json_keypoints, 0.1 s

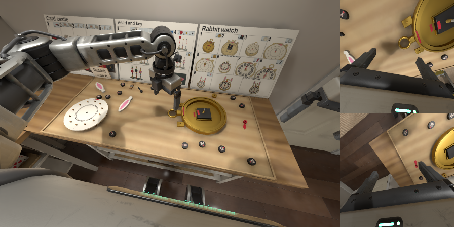R 330 -330 180, 0 0 -100, 28 96 0, 110. L 429 88 105, 0 0 -100, -60 -80 0, 110. Base. Head 10 53. Camera 113 13 439, 59 10 -80, 17 -98 0
{"right": {"points": [330.3, -330.2, 299.8, 312.0, -392.1, 179.6, 348.7, -267.4, 180.1]}, "left": {"points": [428.6, 88.3, 224.9, 390.1, 35.9, 104.9, 468.2, 139.7, 104.9]}, "base": [0.0, 0.0, 0.000], "head": [0.175, 0.928]}

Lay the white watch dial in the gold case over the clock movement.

{"right": {"points": [330.2, -329.9, 299.9, 311.9, -392.0, 179.8, 348.6, -267.3, 180.0]}, "left": {"points": [423.2, 151.3, 225.7, 370.7, 112.7, 105.8, 475.2, 190.0, 105.6]}, "base": [-0.1, 0.0, 0.000]}
